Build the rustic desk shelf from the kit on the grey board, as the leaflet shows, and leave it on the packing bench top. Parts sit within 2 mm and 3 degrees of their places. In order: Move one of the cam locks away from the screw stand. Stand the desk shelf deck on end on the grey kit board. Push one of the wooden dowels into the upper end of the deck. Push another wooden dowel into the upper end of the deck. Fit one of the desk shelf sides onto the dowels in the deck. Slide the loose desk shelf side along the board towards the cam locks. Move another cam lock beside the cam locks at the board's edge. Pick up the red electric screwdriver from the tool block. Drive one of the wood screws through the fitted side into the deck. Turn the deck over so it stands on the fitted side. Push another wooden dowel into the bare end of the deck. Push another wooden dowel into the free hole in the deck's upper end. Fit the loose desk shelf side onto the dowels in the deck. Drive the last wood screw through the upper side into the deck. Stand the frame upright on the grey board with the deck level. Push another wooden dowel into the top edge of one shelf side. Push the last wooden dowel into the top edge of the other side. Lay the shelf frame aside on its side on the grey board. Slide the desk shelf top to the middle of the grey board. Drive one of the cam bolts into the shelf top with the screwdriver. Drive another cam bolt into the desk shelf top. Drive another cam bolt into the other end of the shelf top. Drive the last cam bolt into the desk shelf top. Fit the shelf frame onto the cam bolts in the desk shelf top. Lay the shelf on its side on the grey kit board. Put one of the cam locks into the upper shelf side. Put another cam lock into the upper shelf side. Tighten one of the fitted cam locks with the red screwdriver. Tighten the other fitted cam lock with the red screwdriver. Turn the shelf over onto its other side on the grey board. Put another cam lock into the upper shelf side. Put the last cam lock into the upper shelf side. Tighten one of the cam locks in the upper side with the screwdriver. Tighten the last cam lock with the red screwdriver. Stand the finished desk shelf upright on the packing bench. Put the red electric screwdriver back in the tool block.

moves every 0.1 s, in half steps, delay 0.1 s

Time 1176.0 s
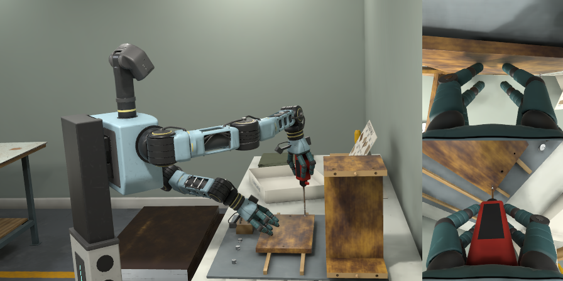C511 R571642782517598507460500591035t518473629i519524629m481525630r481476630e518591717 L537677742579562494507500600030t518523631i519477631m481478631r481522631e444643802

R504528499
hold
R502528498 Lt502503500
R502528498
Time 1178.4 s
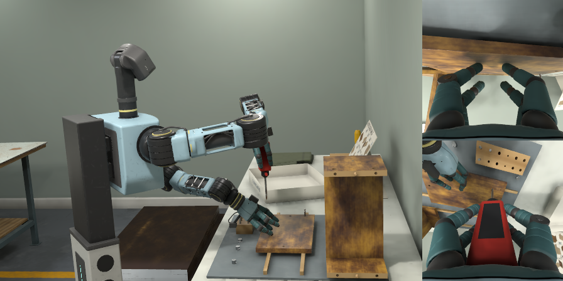C511 R531628777519598500501500600035t519473629i519524629m481525630r481475630e522585701 L537677742578562495507500600031t519523631i519476631m481478631r481522631e444643802

R395506484500530502500
R421534488500524502500
R455554492
R479558495 Li500496501
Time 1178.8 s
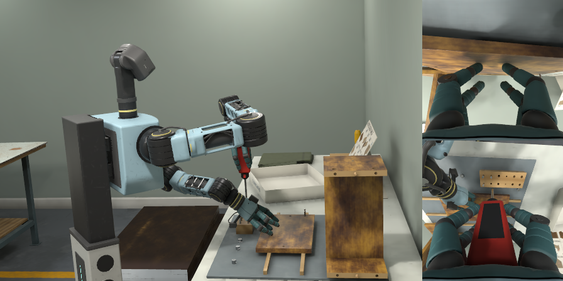C511 R516632775518598497516500599035t519473629i519524629m481525630r481475630e522585702 L537677742578562495507500600031t519523631i519476631m481478631r481522631e444643802

R495540497500502502500
hold
R500504498 Li500496502
Li500497502
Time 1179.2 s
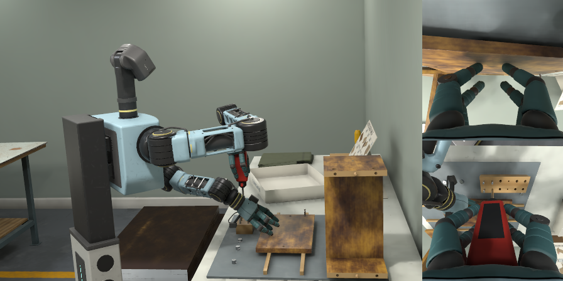C511 R515637775518598497517500599035t519473629i519524629m481525630r481475630e522588702 L537677742578562494507500600031t519523631i519476631m481478631r481522631e444643802

hold
Lt501503501
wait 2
R489506502
R481510504498500502500
R481514504
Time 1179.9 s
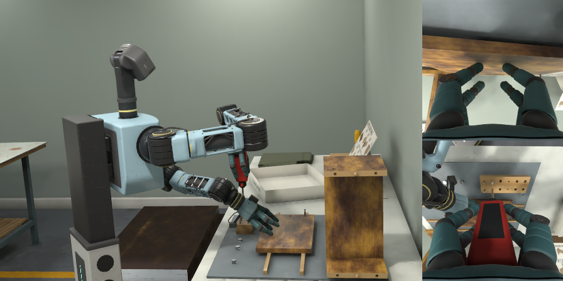C511 R514637775518598497517500599035t519473629i519524629m481525630r481475630e522588703 L537677742578562494507501600031t519524631i519477631m481478631r481522631e444643802

R489510502 Lt501502501i500496501
R496506499
hold
R500500498
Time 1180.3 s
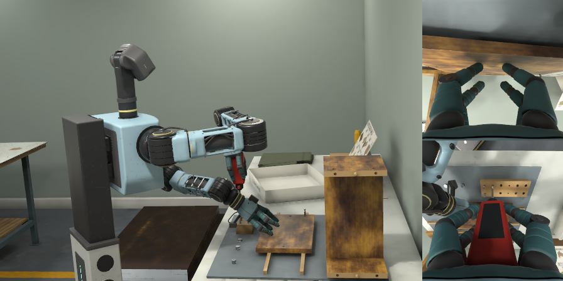C511 R512639775517598496517501599035t519473629i519524629m481525630r481475630e522589703 L537677742578562494507501600031t519523631i519476631m481478631r481522631e444643802

Li500497501
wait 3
R502500500
R502500502
R502504502 Li500497500
R502506502
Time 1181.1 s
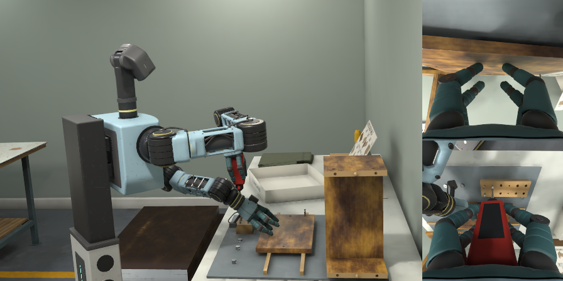C511 R512640775517598496517501599035t519473629i519524629m481525630r481475630e522589704 L537677742578562494507500600031t519523631i519476631m481478631r481522631e444643802

R502508500 Li500498500
R500508498
hold
hold
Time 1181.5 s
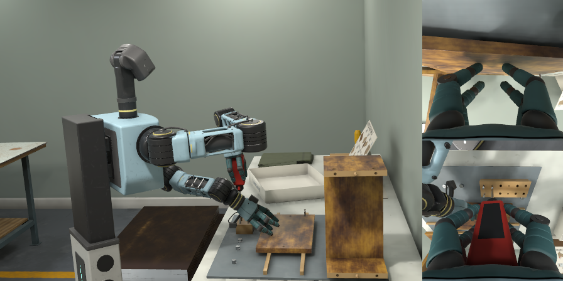C511 R512640775517598496517501599035t519473629i519524629m481525630r481475630e522590704 L537677742578562495507500600031t518523631i519476631m481478631r481522631e444643802

Li500499501
hold
hold
R500478498
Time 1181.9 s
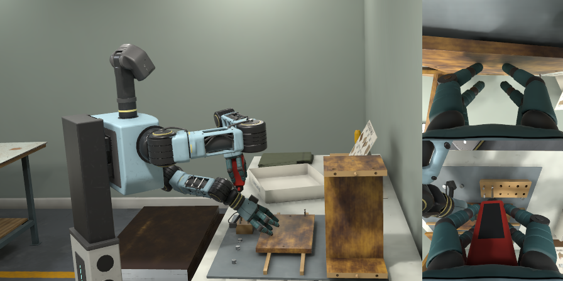C511 R512641775517598496517501599035t519473629i519524629m481525630r481475630e522590704 L537677742578562495507500600031t518523631i519476631m481478631r481522631e444643802

R502454498
R516426504502496500500
R535420510500492500500 Li500499501
R565444523500482498500 Lt502502500
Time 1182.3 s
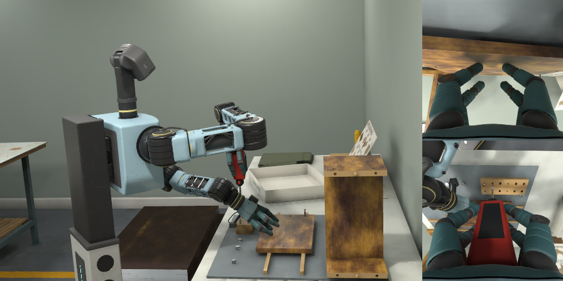C511 R514631776517599497515501599035t519473629i519524629m481525630r481475630e522586704 L537677742578562495507500600031t518523631i519476631m481478631r481522631e444643802

R591478533500474498500e495484511
R610506541500470498500
R615516543502468498500 Lt502501501i500499502
R610520539502470498500
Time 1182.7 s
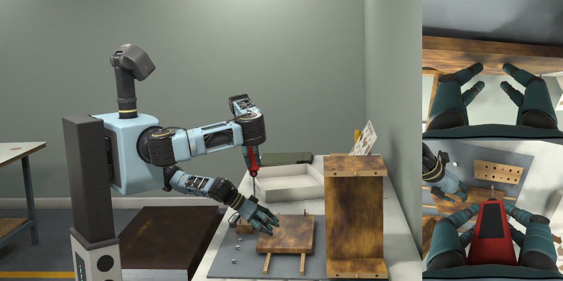C511 R531630782517599499499501600035t519473629i519524629m481525630r481475630e521585707 L537677742578562494507500600031t519524631i519477631m481478631r481522631e444643802

R597522534502472498500
R570530524500480498500
R544536516500486498500 Lt502500500i500499501
R519530506
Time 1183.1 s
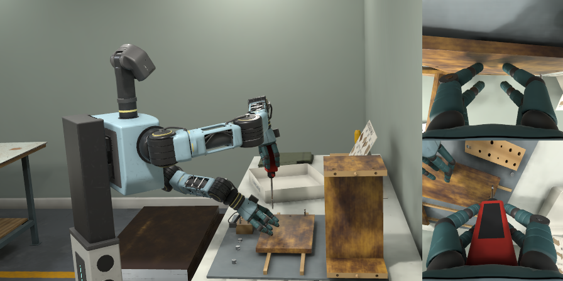C511 R544634787517599502486501599035t519473629i519524629m481525630r481475630e520587711 L537677742578562494508500600031t519524631i519477632m481478631r481522631e444643802

hold
R502504498
hold
hold
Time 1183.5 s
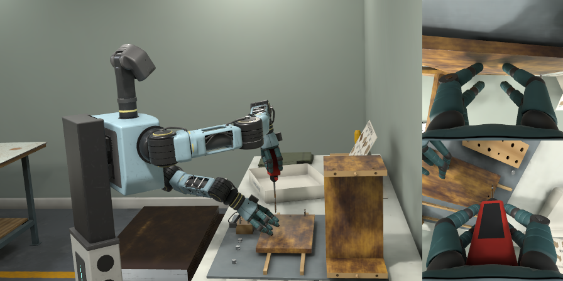C511 R545637787518598502485500599035t519473629i519524629m481525630r481475630e520589712 L537677742578562494508500600031t519524631i519477632m481478631r481522631e444643802

R502508500
R502516500 Li500499500
R502518500
R500512500
hold
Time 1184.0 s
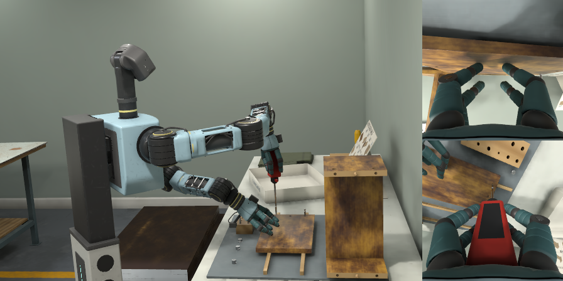C511 R546639787518598502485500599035t519473629i519524629m481525630r481475630e520590712 L537677742578562494507500600031t519523631i519476631m481478631r481522631e444643802

hold
Li500500501
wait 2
Rr501545472
R498500498 Lt501500500i500501500
R498502498
R498504498
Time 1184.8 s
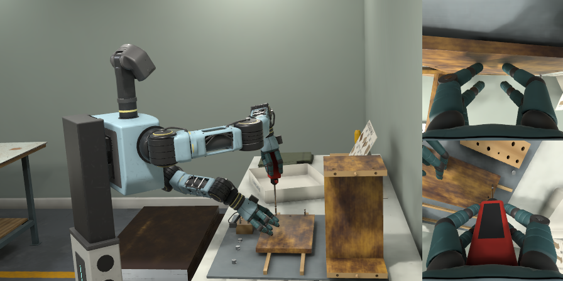C511 R545640787518598502485500599035t519473629i519524629m481525630r481475630e520590711 L537677742578562494507500600031t519523631i519476631m481478631r481522631e444643802

R500506500 Li500501501
R500506500
Lt502499501
hold
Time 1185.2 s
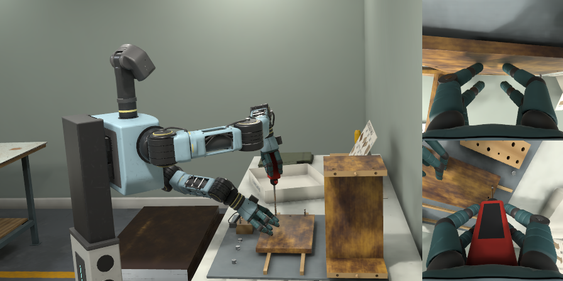C511 R545640787518598502485500599035t519473629i519524629m481525630r481475630e520590711 L537677742578562494507500600031t519524631i519477631m481478631r481522631e444643802

hold
hold
R502498498
R502490498
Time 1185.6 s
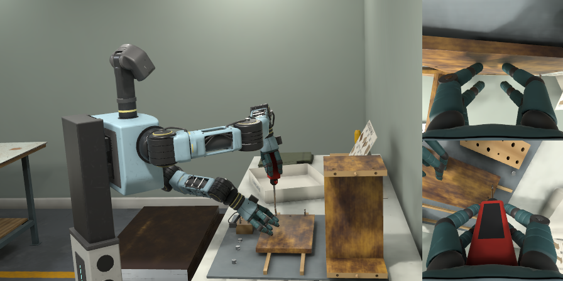C511 R545640787517598502485500599035t519473629i519524629m481525630r481475630e520590712 L537677742578562494507500600031t519523631i519476631m481478631r481522631e444643802

R502482498
R500478500 Li500502500
R500482498e500488502
R500490500e498490498 Lt501500500
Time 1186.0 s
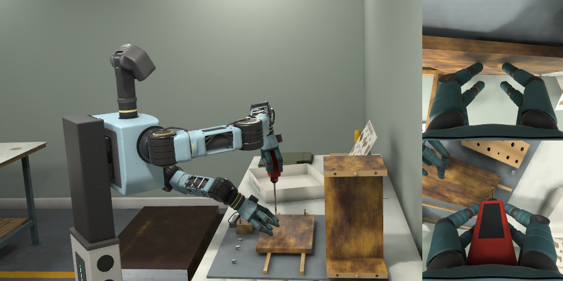C511 R545637787518598502485500599035t519473629i519524629m481525630r481475630e520589712 L537677742578562494507500600030t519523631i519476631m481478631r481522631e444643802

Re498490498
hold
hold
hold
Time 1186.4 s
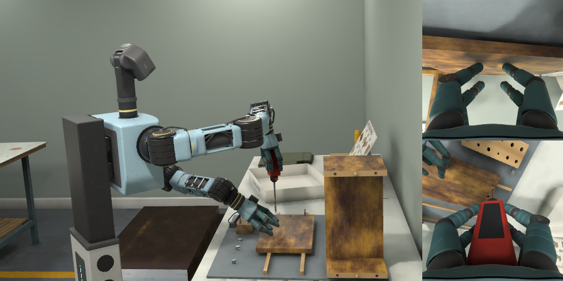C511 R545637788518598502485500599035t519473629i519524629m481525630r481475630e520588712 L537677742578562494507500600031t518523631i519477631m481478631r481522631e444643802

Li500502500
hold
hold
Lt502499500
hold
R500500498
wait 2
R500508498502502500500
R498514498 Li500503500
R498516498
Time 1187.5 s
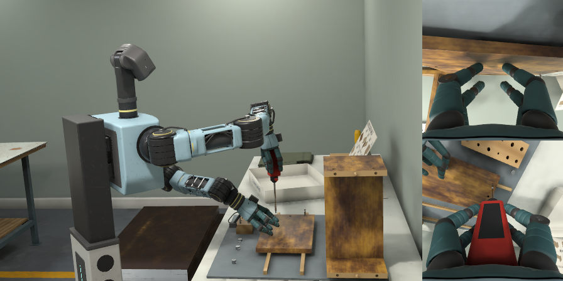C511 R545638787517598503485500599035t519473629i519524629m481525630r481475630e520589711 L537677742578562494507500600031t519523631i519477631m481478631r481522631e444643802

R500508500500500500500
hold
R500500500 Lt501498500
hold
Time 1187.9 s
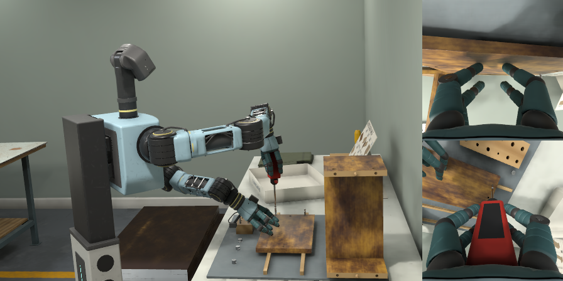C511 R545640787518598503485500599035t519473629i519524629m481525630r481475630e520589711 L537677742578562494507500600031t519523631i519477631m481478631r481522631e444643802

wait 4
R500500498
R500504498
R500506498
R500506500
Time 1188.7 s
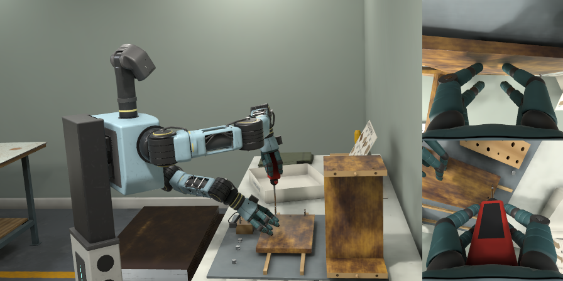C511 R545640787518598503485500599035t519473629i519524629m481525630r481475630e520590711 L537677742578562494507500600031t519523631i519477631m481478631r481522631e444643802

hold
hold
Li500504499
hold
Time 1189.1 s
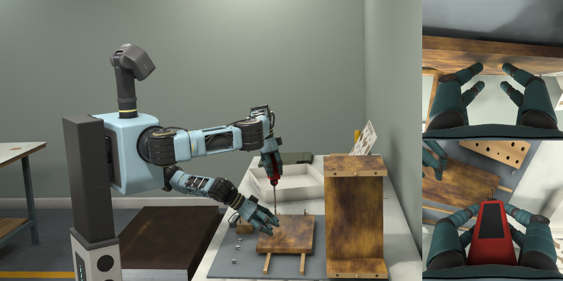C511 R545641787518598503485500599035t519473629i519524629m481525630r481475630e520590711 L537677742578562494507500600031t518523631i519476631m481478631r481522631e444643802

hold
R500502498 Li500504500
R500508498
R500514498
R500520498
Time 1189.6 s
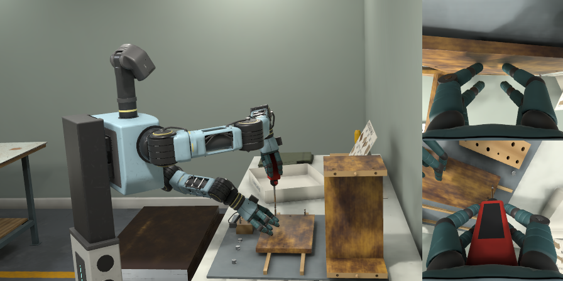C511 R545641787518598503485500599035t519473629i519524629m481525630r481475630e520590711 L537677742578562494507500600031t518523631i519477631m481478631r481522631e444643802

R502522498
R502526498
R504526501
R504528501 Lt502497499
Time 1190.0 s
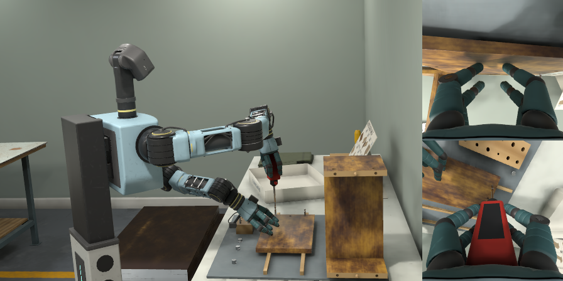C511 R545641787518598504485499599034t519473629i519524629m481525630r481475630e520590711 L537677742579562494507500600031t518524631i519477631m481478631r481522631e444643802

hold
hold
R504528499
hold
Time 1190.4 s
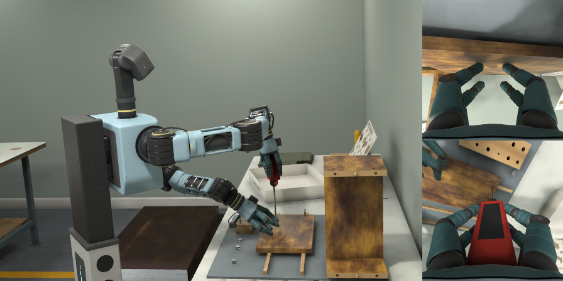C511 R545641787518598503485500599034t519473629i519524629m481525630r481475630e520590711 L537677742579562494507500600030t519524631i519477631m481478631r481522631e444643802

hold
R504526499
R504526501 Lt501496500
R504526501
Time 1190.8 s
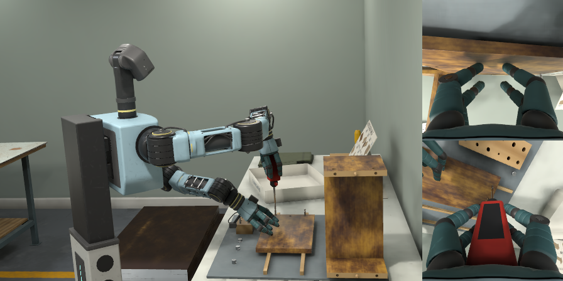C511 R545642787518598503485500599034t519473629i519524629m481525630r481476630e520591711 L537677742579562494507500600030t519523631i519477631m481478631r481522631e444643802

R504526501
R504528499
hold
Li500504499
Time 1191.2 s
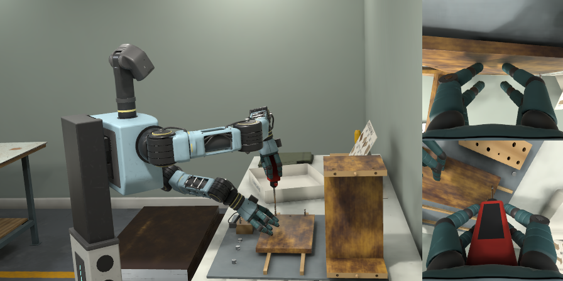C511 R545642787518598503484500599034t518473629i519524629m481525630r481476630e520591711 L537677742579562494507500600030t519523631i519477631m481478631r481522631e444643802

hold
hold
hold
hold
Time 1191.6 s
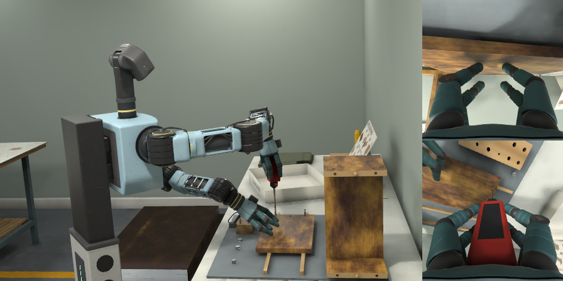C511 R545643787518598503484500599035t518473629i519524629m481525630r481476630e520591711 L537677742579562495507500600030t519523631i519477631m481478631r481522631e444643802

hold
R504500501
R501476496500506502500
R482454480500512502500
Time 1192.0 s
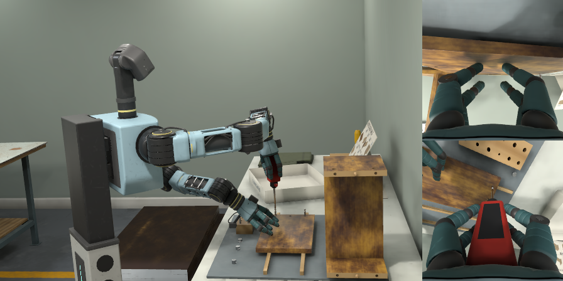C511 R545642787518598503484500599035t519473629i519524629m481525630r481475630e520591711 L537677742578562495507500600030t519523631i519476631m481478631r481522631e444643802

R456436457500520500500
R430434437500526500500
R420442427500530500500e512474437 Lt501499500i500506499
R415450423498532502500e509476443
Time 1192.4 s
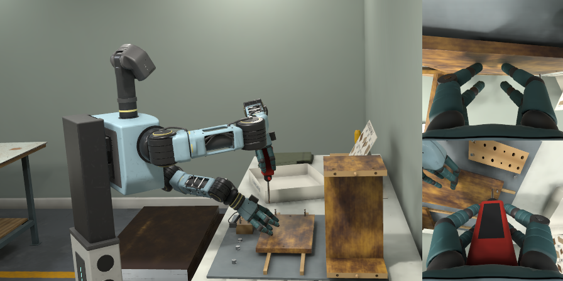C511 R536632779518598501497499600035t519473629i519524629m481525630r481475630e522587702 L537677742578562495507500600030t519522631i519476631m481478631r481522631e444643802

R417462424498532502500e506480446
R429492435498528502500e504494454
R446526451498522502500
R468550470498514502500 Li500506500
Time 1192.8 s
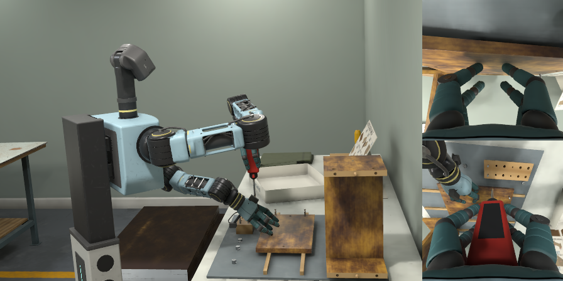C511 R523630767518598498514500599035t519473629i519524629m481525630r481475630e523585694 L537677742578562495507500600030t519523631i519477631m481478631r481522631e444643802

R485554486
R495538495500502502500
Lt501498500
hold
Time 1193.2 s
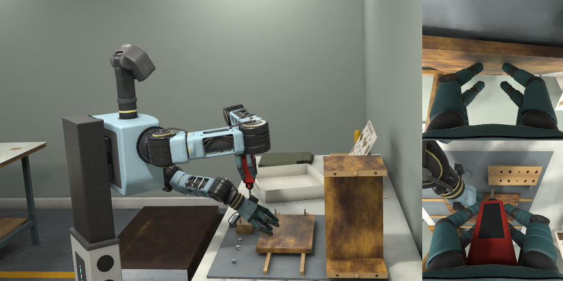C511 R521637766518598497517500599035t519473629i519524629m481525630r481475630e523589692 L537677742578562494507501600030t519523631i519477631m481478631r481522631e444643802

hold
hold
R489506504
R478512505
R478516505 Li500505499
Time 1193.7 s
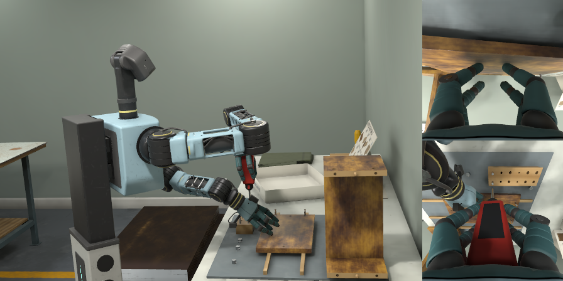C511 R520638766518598497517500599035t519473629i519524629m481525630r481475630e523589693 L537677742578562494507500600030t519523631i519477631m481478631r481522631e444643802

R487512501
hold
hold
R500500500
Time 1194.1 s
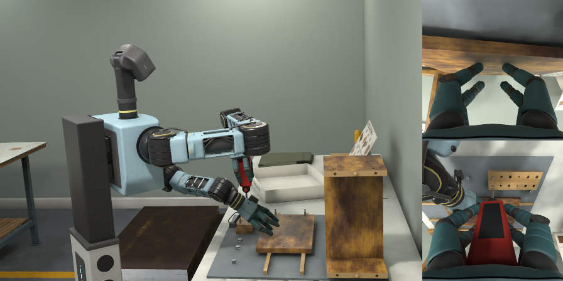C511 R518640766518598497517500599035t519473629i519524629m481525630r481475630e523590694 L537677742578562494507500600030t519523631i519477631m481478631r481522631e444643802

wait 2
R500500500
R500502500
R500504500
R500508500
R500508500
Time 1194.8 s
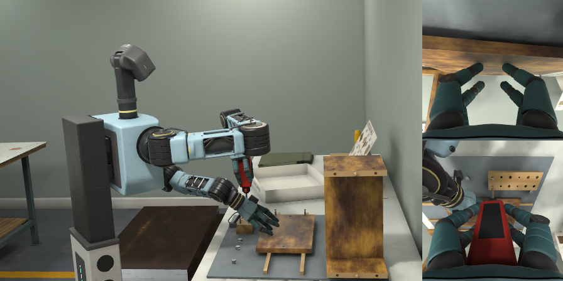C511 R518640766518598497517500599035t519473629i519524629m481525630r481475630e523590694 L537677742578562494507500600030t519523631i519477631m481478631r481522631e444643802

R500510500
hold
hold
hold
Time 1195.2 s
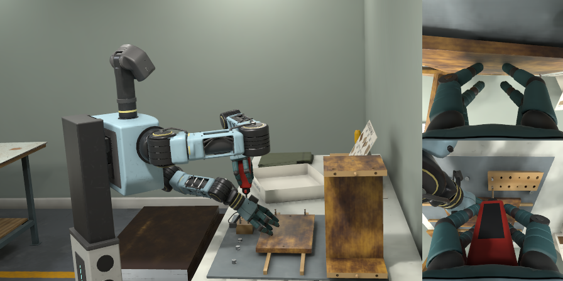C511 R518641767518598497517500599035t519473629i519524629m481525630r481475630e523591694 L537677742578562494507500600030t519523631i519477631m481478631r481522631e444643802

hold
R500478498
R504450499
R523422497500502500500
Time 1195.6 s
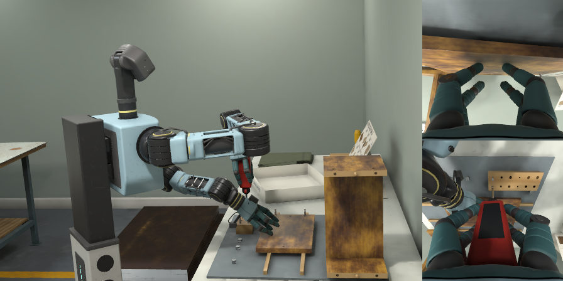C511 R518638766518598497517500599035t519473629i519524629m481525630r481475630e523589694 L537677742578562494507500600030t519523631i519477631m481478631r481522631e444643802

R548416495500504500500
R584440490500506500500e499472487
R613470489500508500500e499482485
R632494487500510500500
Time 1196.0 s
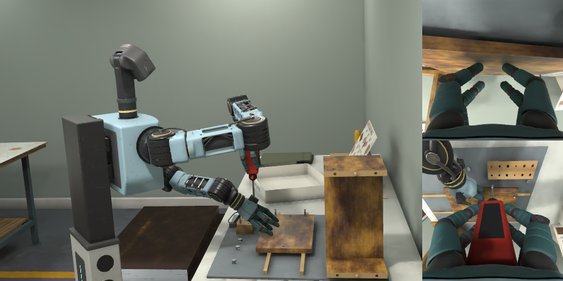C511 R529627765517598496520500598035t519473629i519524629m481525630r481475630e523585692 L537677742578562494507500600030t519523631i519477631m481478631r481522631e444643802

R638502488500510498500
R638502486500510498500
R632502481500510498500
R605502452500512498500
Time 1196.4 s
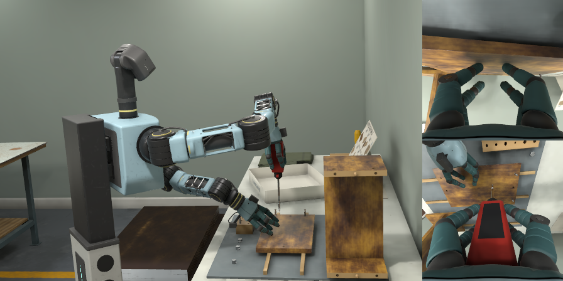C511 R553628763516599495525500597035t519473629i519524629m481525630r481475630e523585693 L537677742578562494507500600030t519523631i519477631m481478631r481522631e444643802

R570502419501514496500
R521502390499514496500e498502407
R485502376498516498500e490504383 Lt501498501
R468502370500516500500e479504374
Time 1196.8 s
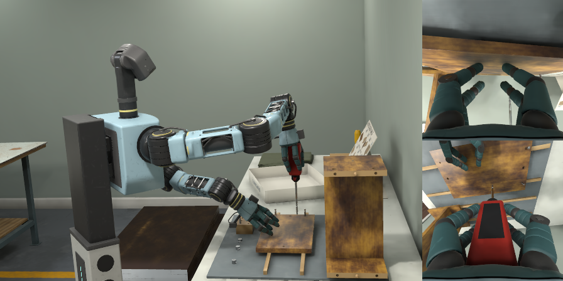C511 R560628747517598494533500594035t519473629i519524629m481525630r481475630e523586680 L537677742578562494507500600030t519523631i519477631m481478631r481522631e444643802

R469506368500516502500e469510374
R484510365500516502500e463510385
R498514366498516502500
R508516373498516502500
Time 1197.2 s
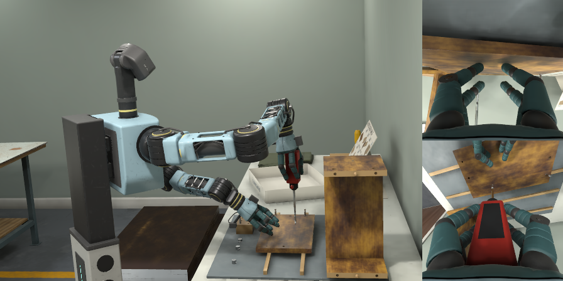C511 R556630724517598493542499591035t519473629i519524629m481525630r481475630e517588659 L537677742578562495507500600029t518522632i519477631m481478631r481522631e444643802

R512520386498514502500
R510528418498510502500 Li500504500
R507536450 Lt502499500
R503530478498504500500
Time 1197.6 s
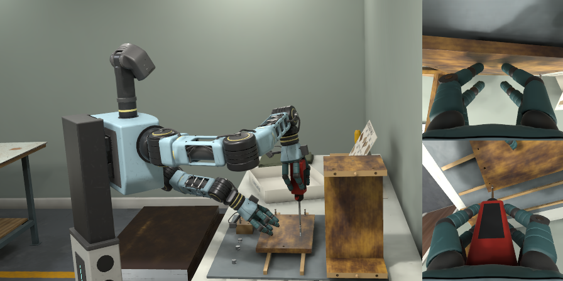C511 R558634708516598491548500588035t519473629i519524629m481525630r481475630e510590649 L537677741578562495507500600028t518522632i519478631m481478631r481522631e444643802

R499516494500502500500 Lt502500499
hold
hold
Li500502500
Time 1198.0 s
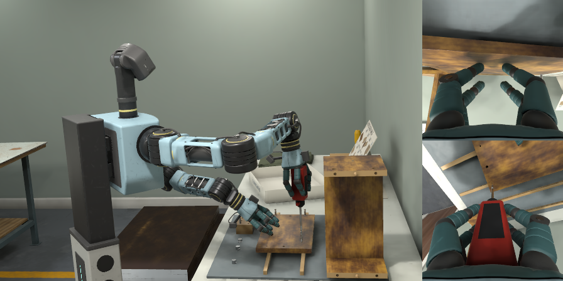C511 R558637707516598491548500588035t519473629i519524629m481525630r481475630e509591648 L538677741578562494508500600029t519523631i519478631m481478631r481522631e444643802

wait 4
R500498502 Li500501500
R499498504 Lt502499501i500501501
hold
Li500501501
hold
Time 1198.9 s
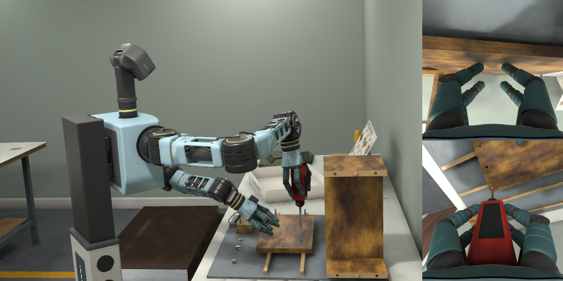C511 R558636708516598491548500588035t519473629i519524629m481525630r481475630e510590648 L537677742578562494507500600029t519522631i519477631m481478631r481522631e444643802

hold
R498502502 Lt502500500
R496508501 Lt502501500
R496512501
R498512502 Li500500501
R500508502
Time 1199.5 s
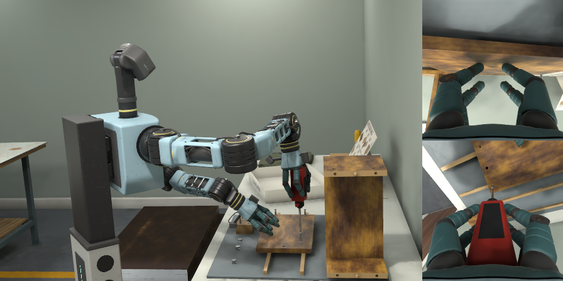C511 R557638707516598491548500588035t519473629i519524629m481525630r481475630e509591648 L537677741578562494508500600029t519523631i519478631m481478631r481522631e444643802

R500504502500500502500
hold
Li500499501
hold
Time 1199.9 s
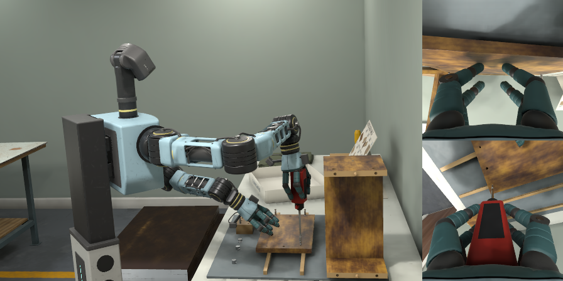C511 R557639708515598491548501588035t519473629i519524629m481525630r481475630e510591648 L537677741578562494508500600029t519523631i519478631m481478631r481522631e444643802

hold
R500500502
Li500498501
R500502502 Lt502501501
R500504502
R500506502
